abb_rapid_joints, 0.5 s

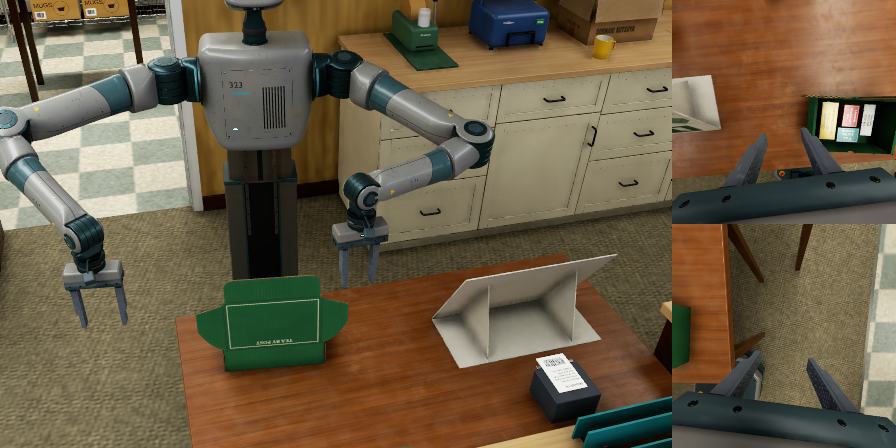R joints 88 62 -113 105 82 -65 44, 548 -413 146, 2 1 -100, 0 -100 -1, 84. L joints 79 45 -90 114 80 -86 80, 547 216 219, 1 0 -100, 19 -98 1, 61. Torso joints 829. Base. Camera 1879 -45 1339, -81 12 -58, 14 99 2
T_ROB_R: MoveAbsJ [88.1,62.4,-112.7,104.6,82.1,-65.3,44.1], vmax, fine, tool0;
T_ROB_R: g_MoveTo 84.3;
T_ROB_L: MoveAbsJ [79.4,45.1,-89.5,114.0,79.7,-86.0,80.2], vmax, fine, tool0;
T_ROB_L: g_MoveTo 61.4;
Set_torso [828.9];
Set_base [0.0,0.0,0.0];

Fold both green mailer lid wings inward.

T_ROB_R: MoveAbsJ [87.6,60.2,-108.6,106.7,86.6,-56.7,10.1], vmax, fine, tool0;
T_ROB_R: g_MoveTo 76.3;
T_ROB_L: MoveAbsJ [77.3,49.9,-87.8,113.8,77.7,-73.9,40.4], vmax, fine, tool0;
T_ROB_L: g_MoveTo 58.4;
Set_torso [826.8];
